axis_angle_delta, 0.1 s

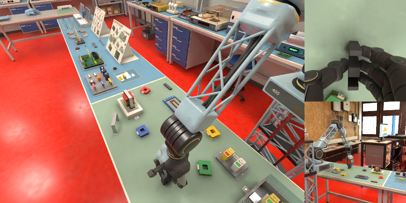R 720 106 49, 3 -5 -100, 31 -95 5, 14, tips 0 -23 175, 30 15 178, 0 14 178, -30 14 178. Base. Camera 826 325 653, -15 -72 -68, -97 23 -3

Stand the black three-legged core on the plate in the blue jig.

position: 0.0 0.0 0.5; gripper: 0.0; thumb: 0.0 2.3 -1.0; index: 0.0 -1.3 -0.5; middle: 0.0 -1.2 -0.5; ring: 0.0 -1.2 -0.5
base: 0.0 0.0 0.0
